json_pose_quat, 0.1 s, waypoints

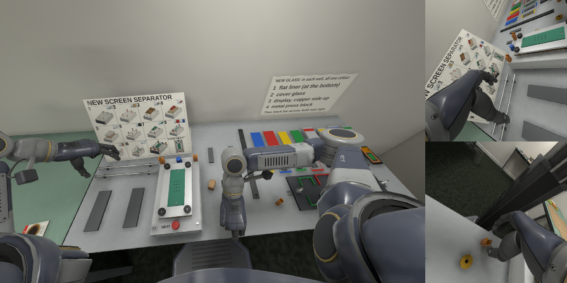R 189 -91 72, 0 1 -100, -100 5 0, 40, tips 15 19 124, 24 74 125, 6 75 125, -10 40 66, -21 39 59. L 393 360 172, 0 0 -100, -65 76 0, 86, tips 15 4 125, 23 -97 126, 7 -97 125, -10 -40 66, -22 -39 60. Base. Head -6 52. Camera 108 -7 622, 62 -6 -78, -10 -99 0
{"right": {"position": [0.189, -0.091, 0.072], "rotation": [0.001, -0.688, 0.725, 0.003], "gripper": 0.040, "thumb": [0.015, 0.019, 0.124], "index": [0.024, 0.074, 0.125], "middle": [0.006, 0.075, 0.125], "ring": [-0.010, 0.040, 0.066], "little": [-0.021, 0.039, 0.059]}, "left": {"position": [0.393, 0.360, 0.172], "rotation": [0.002, 0.344, -0.939, 0.001], "gripper": 0.086, "thumb": [0.015, 0.004, 0.125], "index": [0.023, -0.097, 0.126], "middle": [0.007, -0.097, 0.125], "ring": [-0.010, -0.040, 0.066], "little": [-0.022, -0.039, 0.060]}, "base": [0.000, 0.000, 0.000], "head": [-0.101, 0.900]}

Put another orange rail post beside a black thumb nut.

{"right": {"position": [0.190, -0.091, 0.068], "rotation": [0.001, -0.688, 0.726, 0.003], "gripper": 0.035, "thumb": [0.015, 0.023, 0.124], "index": [0.024, 0.070, 0.125], "middle": [0.006, 0.070, 0.125]}, "left": {"position": [0.393, 0.359, 0.173], "rotation": [0.002, 0.346, -0.938, -0.003], "ring": [-0.010, -0.040, 0.067], "little": [-0.021, -0.039, 0.060]}}
